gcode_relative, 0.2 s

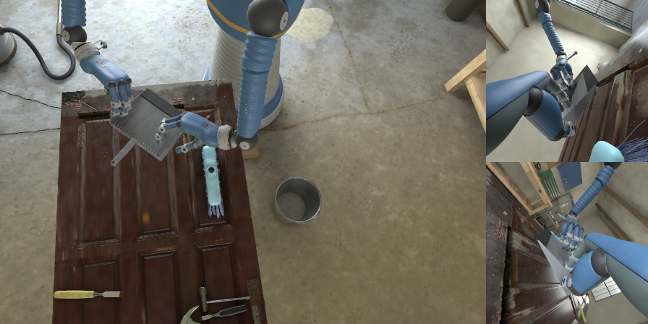R 825 -52 961, 49 45 -74, -20 89 41, 0, tips 26 61 196, 37 84 199, 7 88 200, -22 81 192. L 797 194 955, 60 -42 -69, 6 87 -48, 49, tips 26 -37 198, 37 -112 200, 7 -112 200, -22 -114 194. Camera 1079 650 2160, -30 -15 -94, -60 80 6

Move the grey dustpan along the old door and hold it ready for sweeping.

T2 G91 G1 X-0.4 Y9.8 Z26.0 A2.0 B0.5 C3.1 S74.7
T2 M100 (thumb) 0.0 2.5 0.2
T2 M100 (index) 0.5 -5.7 0.1
T2 M100 (middle) 0.0 -10.3 0.0
T2 M100 (ring) 0.0 -2.4 -0.9
